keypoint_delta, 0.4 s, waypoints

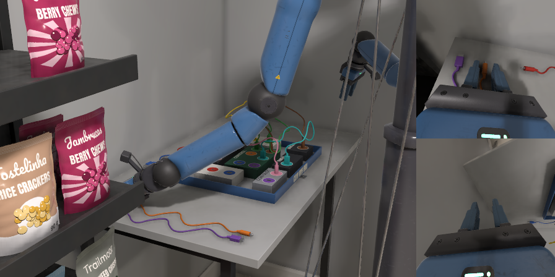R 506 488 1910, -10 92 38, -66 22 -72, 32. L -281 650 1390, -76 50 43, 49 0 87, 30. Base. Camera 1468, 0 33 95, 100 1 0

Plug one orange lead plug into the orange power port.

R500500500 L501502500502501503498501495 B500500500
